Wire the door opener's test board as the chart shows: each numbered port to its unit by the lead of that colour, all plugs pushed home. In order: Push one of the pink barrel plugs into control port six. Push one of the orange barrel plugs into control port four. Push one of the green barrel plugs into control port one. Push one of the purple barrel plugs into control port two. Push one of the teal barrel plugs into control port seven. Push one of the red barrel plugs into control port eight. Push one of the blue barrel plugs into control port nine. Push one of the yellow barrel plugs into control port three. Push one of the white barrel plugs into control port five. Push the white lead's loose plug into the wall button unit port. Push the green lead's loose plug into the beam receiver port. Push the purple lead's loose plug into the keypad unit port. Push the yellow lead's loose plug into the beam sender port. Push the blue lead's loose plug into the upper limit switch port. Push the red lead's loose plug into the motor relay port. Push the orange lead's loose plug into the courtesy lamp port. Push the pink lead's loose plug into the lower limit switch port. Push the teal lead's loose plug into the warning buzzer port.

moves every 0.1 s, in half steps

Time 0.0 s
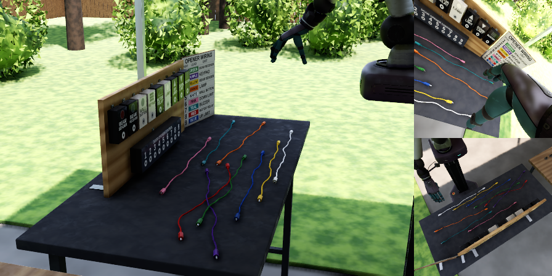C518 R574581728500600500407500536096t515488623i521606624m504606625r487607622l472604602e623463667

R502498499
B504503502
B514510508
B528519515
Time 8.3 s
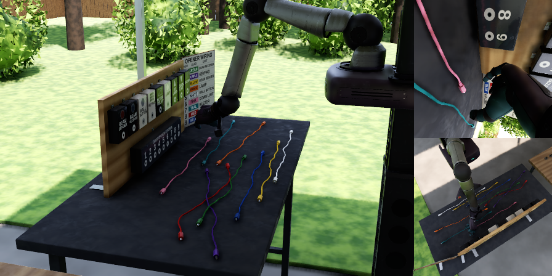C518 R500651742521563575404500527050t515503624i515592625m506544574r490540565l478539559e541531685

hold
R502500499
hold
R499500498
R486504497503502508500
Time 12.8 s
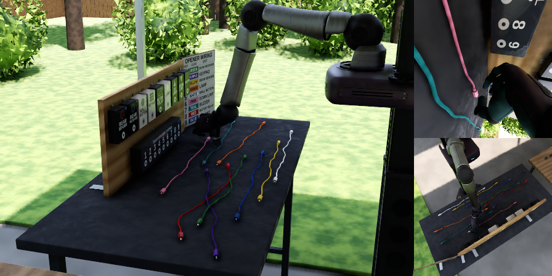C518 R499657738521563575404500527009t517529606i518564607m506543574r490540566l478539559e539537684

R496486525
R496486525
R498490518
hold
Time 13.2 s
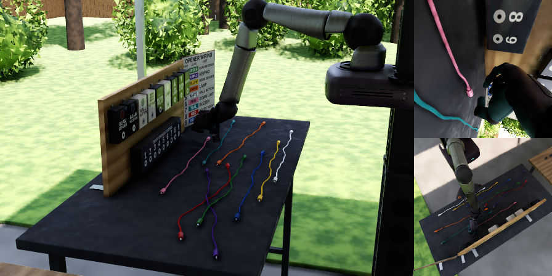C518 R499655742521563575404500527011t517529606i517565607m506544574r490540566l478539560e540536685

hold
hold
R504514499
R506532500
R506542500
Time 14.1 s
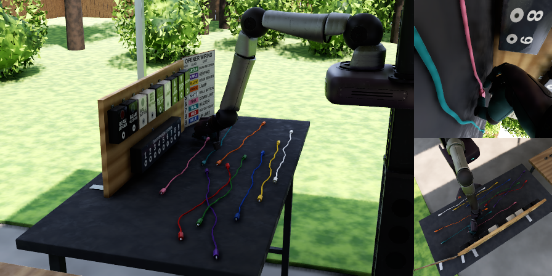C518 R499662742521563575404500527011t517529606i517565607m506544574r490540566l478539560e539543685

R502500499
hold
hold
R502500499
R500502500
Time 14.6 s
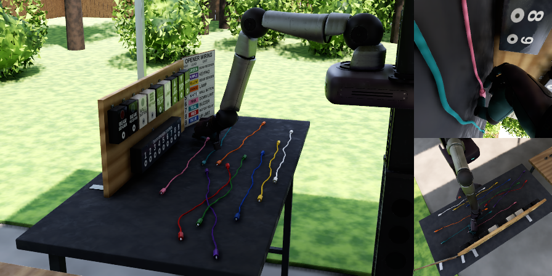C518 R499663742521563575404500527011t517529606i517565607m506544574r490540566l478539560e539543685

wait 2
R502500499
hold
Rt501499500
hold
R502502499
R502504499
Rt502500500
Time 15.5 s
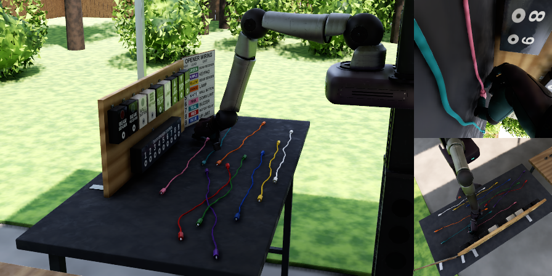C518 R499663742521563575404500527011t517528606i518565607m506544574r490540566l478539560e539544685

hold
hold
Rt501504501i500496501
hold
Rt501504500i501495500
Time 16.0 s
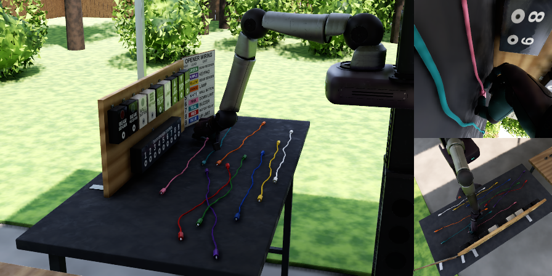C518 R499663742521563575404500527008t517531607i518563608m506544574r490540566l478539560e539544685

Rt501503500i501495500
Ri501494500
Rt500498500
Ri500495500
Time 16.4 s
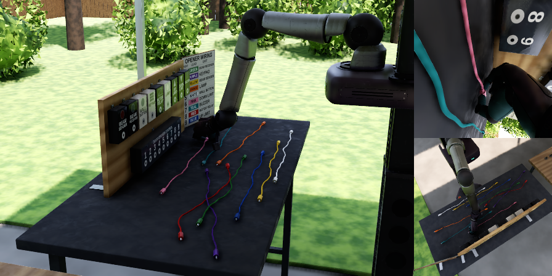C518 R498663742521563575404500527005t517532606i518559608m506544574r490540566l478539560e539544685

Rt500497500i500494500
Ri501494500
Ri501494499
Rt500501500i500499499
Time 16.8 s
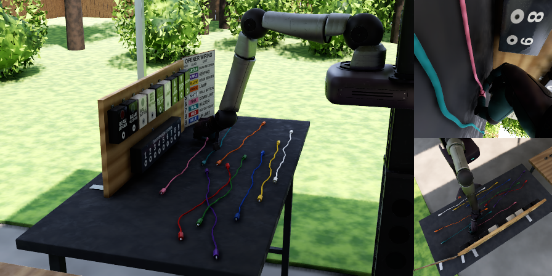C518 R498663742521563575404499527005t517530606i519555608m506543574r490540566l478539560e539544685

Rt501508497i501493496m500500498r500501499l501500498
Rt502515493i503487491m500500497r500500497
Rt502518491i504483489m500500497l501500497
Ri504482488m500500497r500500497
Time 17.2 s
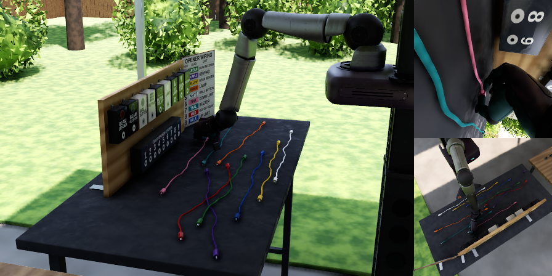C518 R499663742521563575404500527002t518533606i519556608m506544571r490540563l479539557e539544685

Rt502517490m500500497r500500497l501500497
Rm500500497r500500497
Rm500500497r500500497l500500498
Rm500500497r500500497l500500498
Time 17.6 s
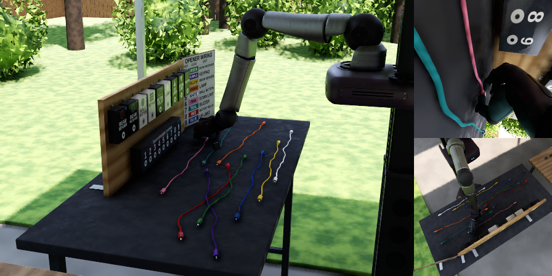C518 R499663742521563575404500527002t518534606i519556608m506544568r490540560l479539554e539544685

hold
R506498500500498500500i504481487m500500497r500501498l500501498
R506482500500492500500e508476510
R507466495500484500500e509464512
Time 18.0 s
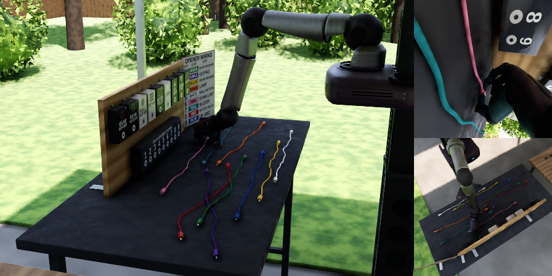C518 R499661742519563575403500524001t518534607i519556609m506544564r490540558l479540552e539543686

R503454490500478500500t502515491i504482488m500501498r499501499l500501499e511452513
R501452478500470500500t501510494i503486491
R497452469500464500500t500506496i502489494m500501498r500501499l500501499
R494452462500458500500r500501499l500501499
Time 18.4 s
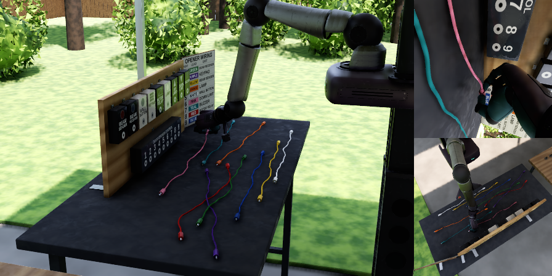C518 R498653738505563578400500506002t518533607i518556609m506545562r490541557l478541551e541534688

R495452457498454501500t500509495i503488492
R495456457498452501500t500511494i503486491r500502499
R494462455498452501500t500512492i503484489m500500501e529460526
R491472452498452501500t501514491i504483488e526470524
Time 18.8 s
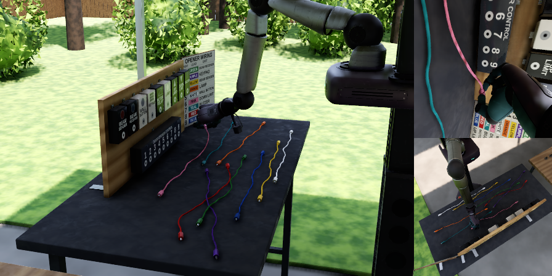C518 R496646730483563575403500478002t518534607i519556609m506545562r490543556l478542551e545525690

R491482448497452499500t501516490i504481487e524480523
R490490444499452498500t501517490i504481486e518488519
R489498440500452500500
R486504439498452501500
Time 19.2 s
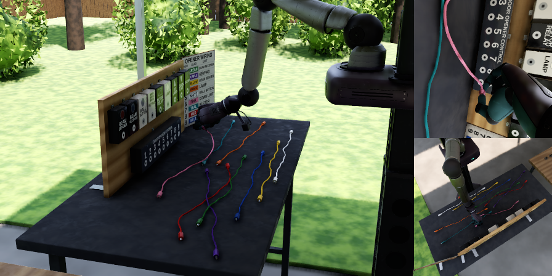C518 R493644720462564567413501451002t518534607i518556609m506545563r490543555l478542551e548522694

R486506439498452501500
R487508441498452501500
R487508441500452500500
R487508441499452498500
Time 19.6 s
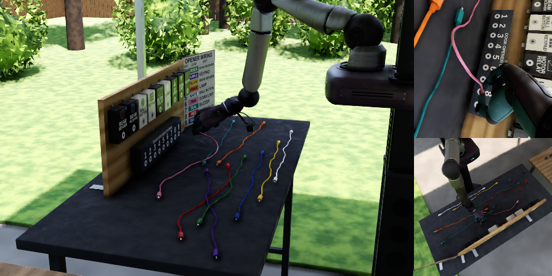C518 R489646709445564554431500428002t517534607i518556609m506545563r490543555l478542551e549523695

R487508441499450498500
R484508440497452499500
R484510440498452501500
R478510446498454501500
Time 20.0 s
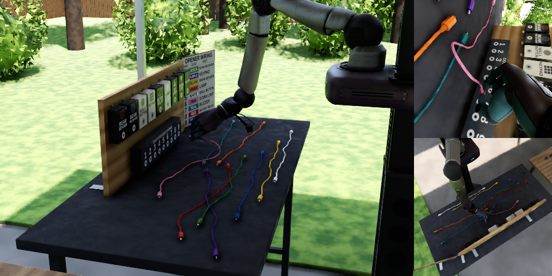C518 R485648698432565535454500411002t517534607i518556609m506545563r490543555l478542551e548525695

R471512455500458500500
R460514472499466498500
R447516490499476498500t501513492i504484489m500500499
R441516503498484501500t501508495i503488492
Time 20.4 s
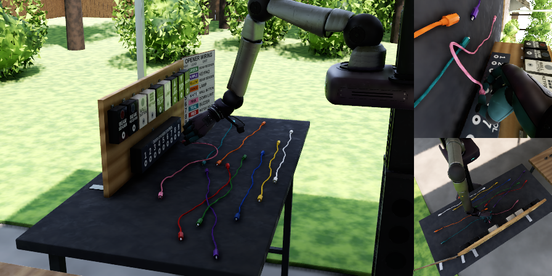C518 R477650693427565521473500404002t517534607i518556609m506545562r490543555l478542551e545530692

R442516511498490501500t500506496i502489493
R457512510500494500500
R475506507
hold
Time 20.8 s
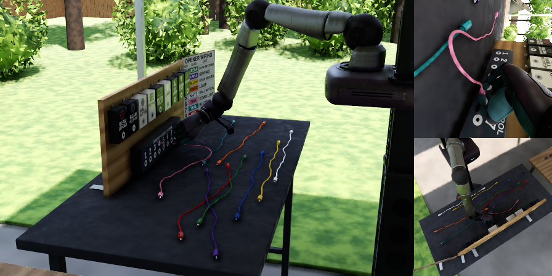C518 R470653695426565518476500403002t518533607i518556609m506545562r490543555l478542551e543537690

hold
hold
hold
hold
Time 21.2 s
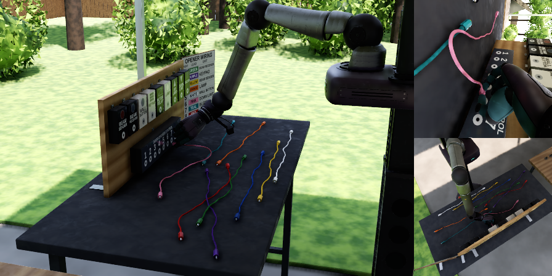C518 R470653695426565518476500403002t518533607i518556609m506545562r490543555l478542551e542537690

hold
hold
R496498501500498500500
R492498501
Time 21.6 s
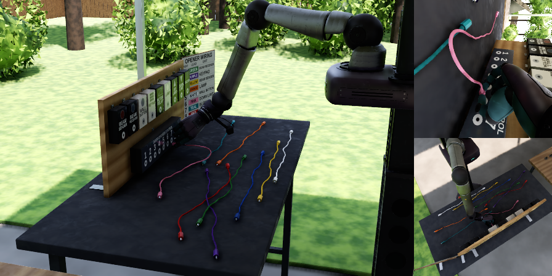C518 R470653695426565518477500403002t517533607i518556609m506545562r490543555l478542551e542537690

R488498502
R490498502
R490498502
R492498501
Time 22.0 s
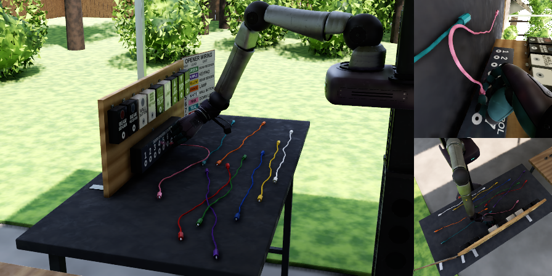C518 R467653696426565518477500403002t518533607i518556609m506545562r490543555l478542551e542538690

R492498501
R492496501
R490498502t500508495i503487492m500500501
R491498503t500510494i503486490
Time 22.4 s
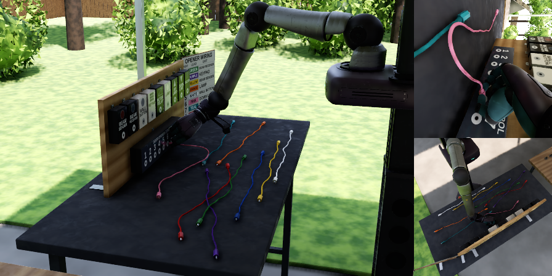C518 R467653696426565518477500403002t518533607i518556609m506545562r490543555l478542551e542538689

R489498504t500512493i504484489
R489496504t500514492i504483488
R487496505t499516491i504481487
R487496505t499517490i504481486
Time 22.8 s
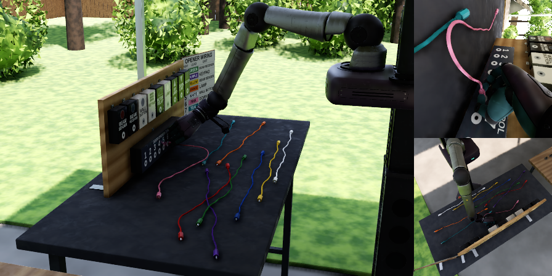C518 R466653696427566517477500403002t519533606i519556608m506545563r490543555l478542551e541539689

R485498506501500502500
R482498504i504481487
hold
R486498503
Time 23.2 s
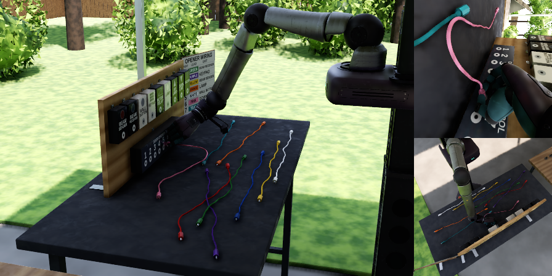C518 R465653696426565517477500403002t519533607i519556608m506545563r490543555l478542551e541540689

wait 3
R494498502t499509495i502490494
R500498500t500501500i500499500
R502498499t500498500i500502500
R504498499t500495501i499504500
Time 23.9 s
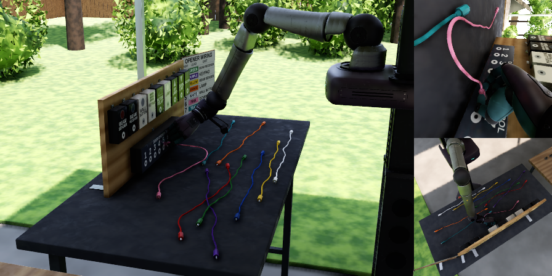C518 R465652696426565518477500403003t519533607i519557609m506545563r490543555l478542551e541540689

Rt499493501i499508499m500499503r500499502l500499501
R508496497m500499507r500496504l501497503
R514482497t499501499i500504500m500498507r500499505l500499504
R522468496500498500500t499504499m500500506r500499503l500499503
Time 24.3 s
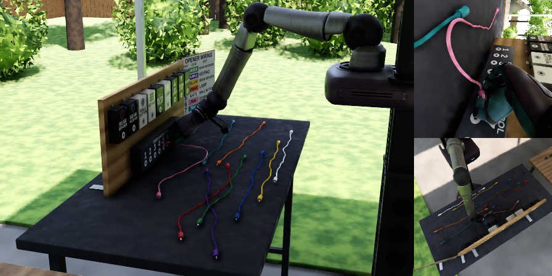C518 R465652696426565518477500403012t518527607i518564608m506543569r490541559l478540553e541538689

R535454491500492500500i500499500m500500505r500501505l501499505
R550454486500486500500
R555462482500474500500l501500504
R553474481500462500500r500500502
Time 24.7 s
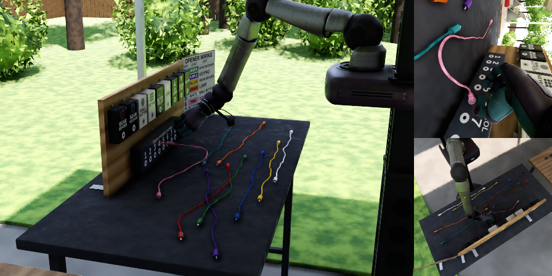C518 R473644694425565512484500401008t517531606i518564608m506543574r490541564l479539558e543530689

R548484480498456501500l500500501
R545490479498452501500r500499501
R547494478498452501500
R549496477500452500500r500499501e499512503
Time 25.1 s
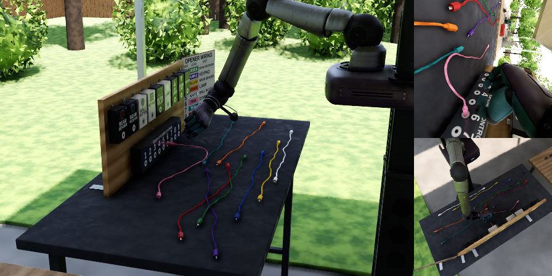C518 R481642689424564491512500401008t517531606i518563608m506543574r490541565l479539560e543530689

R551498477501454502500
R551498477501454502500
R551500477500454500500
R550500475500452500500
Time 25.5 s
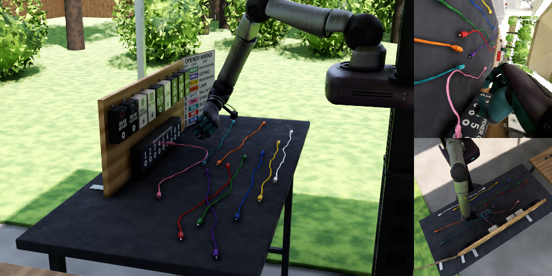C518 R489642684429564470539501408008t517531606i518563608m506543574r490540566l479539560e543531689

R550500475498452501500
R550500475498452501500
R549500476498454501500
R549500476500454500500
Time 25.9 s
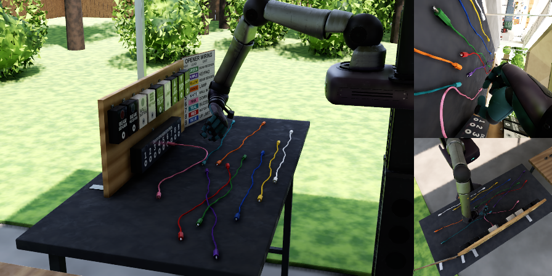C518 R498642679440563451563500423008t517531606i518563608m506543574r490540566l479539560e541534687

R549504476500454500500
R545512477500454500500
R535532480500454500500
R527552486500456500500
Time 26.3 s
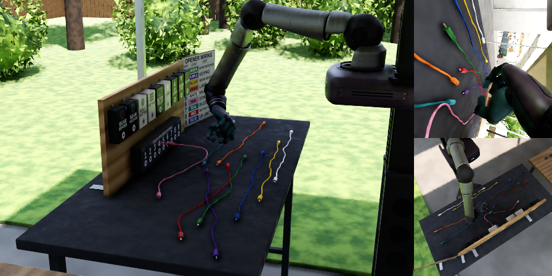C518 R506644675456563436582500443008t517531606i518563608m506543574r490540566l479539560e538537683

R516562492498464501500
R507558495498474501500
R502538499500484500500
R502518499
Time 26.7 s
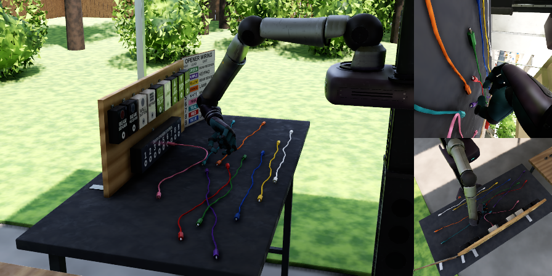C518 R509654673468562429591500459008t517531606i518563608m506543574r490540566l479539560e537550681

hold
hold
hold
R500516500t500498500i500502500
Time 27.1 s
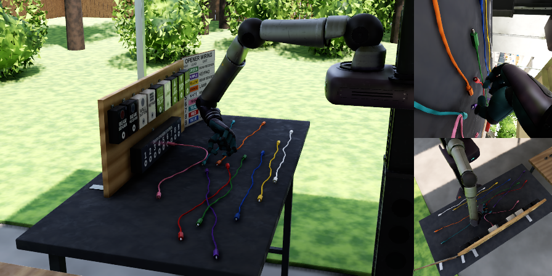C518 R509655673469563429592500460008t517531606i518564608m506543574r490540566l479539560e537551681

R500530500
R499538503
R495530504
R495524504
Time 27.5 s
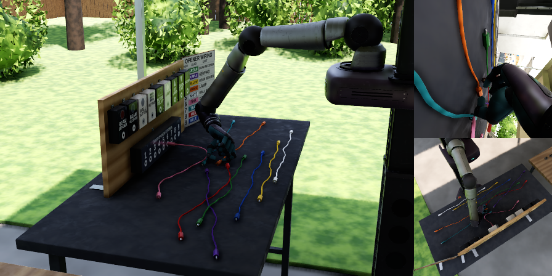C518 R508661674469563429592500460011t517529606i518565608m506543574r490540566l479539560e538557681

R496520501
R498512501
hold
hold
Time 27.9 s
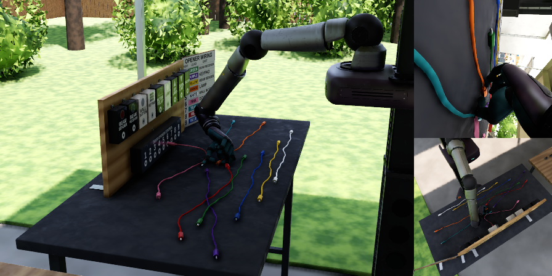C518 R507663674469563429592500460011t517529606i518566608m506543574r490540566l479539560e538560682

Rt501499500
hold
hold
Rt501504500i500495500
